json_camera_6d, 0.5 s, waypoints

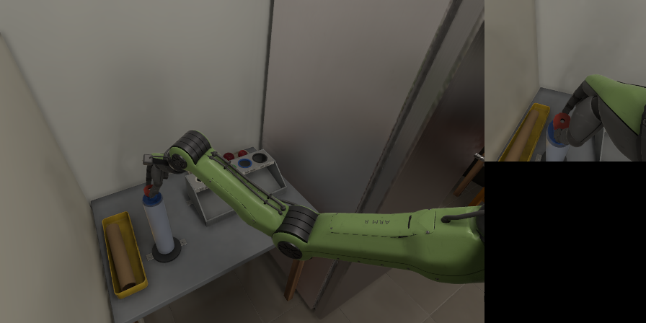R -245 69 716, -41 80 44, -43 -59 69, 17, tips 15 24 124, 15 67 125, 7 44 63, -10 42 56. Base. Camera 813, 2 -77 -64
{"arm": {"position": [-0.245, 0.069, 0.716], "rotation": [-0.809, -0.091, -0.581, -0.426, -0.590, 0.686], "gripper": 0.017, "thumb": [0.015, 0.024, 0.124], "index": [0.015, 0.067, 0.125], "middle": [0.007, 0.044, 0.063], "ring": [-0.010, 0.042, 0.056]}, "base": [0.000, 0.000, 0.000]}

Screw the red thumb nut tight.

{"arm": {"position": [-0.245, 0.071, 0.718], "rotation": [-0.809, -0.091, -0.581, -0.427, -0.588, 0.687], "gripper": 0.026, "thumb": [0.015, 0.019, 0.124], "index": [0.015, 0.075, 0.125], "middle": [0.007, 0.044, 0.070], "ring": [-0.010, 0.041, 0.061]}, "base": [0.000, 0.000, 0.000]}
